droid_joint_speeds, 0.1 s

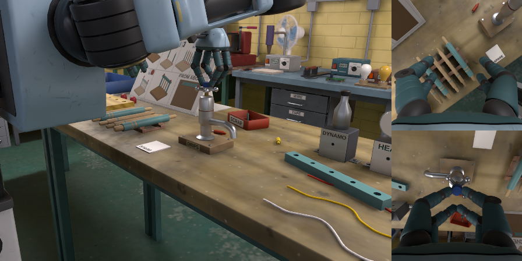R joints 106 22 -94 91 -76 92 154, 465 -38 1037, 0 0 -100, -8 100 0, 13, tips 19 -14 131, 19 15 131, -19 6 128, -19 -6 128. L joints 95 79 -77 136 95 -79 110, 403 210 1049, 32 -25 -91, -62 -79 0, 81, tips 18 48 131, 19 -48 131, -19 -48 131, -19 48 131. Torso joints 684. Base. Camera -170 -652 1174, 65 69 -30, 73 -68 1

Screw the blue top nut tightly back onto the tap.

[0.00, 0.00, 0.00, 0.00, 0.00, 0.00, 0.00, 1.00, 0.000, 0.000, 0.000, 0.000, 0.000, 0.000, 0.000, 0.000, 0.000, 0.000, 0.000, 0.000, 0.00, 0.00, 0.00, 0.00, 0.00, 0.00, 0.00, 0.28, 0.000, 0.000, 0.000, 0.000, 0.000, 0.000, 0.000, 0.000, 0.000, 0.000, 0.000, 0.000, 0.000, 0.000, 0.000, 0.00]
